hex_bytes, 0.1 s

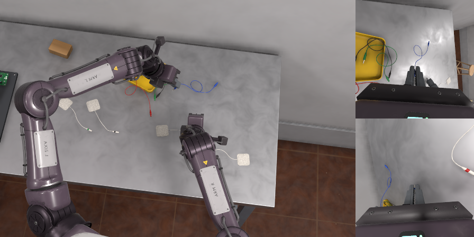R 135 1611 666, 13 80 59, -1 60 -80, 3. L 62 1552 784, 53 85 3, 78 -47 -41, 3. Camera 1634, 4 92 39, 100 -4 0

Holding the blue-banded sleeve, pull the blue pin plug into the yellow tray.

800800800800800800E0E86075F7838558588DAFF6
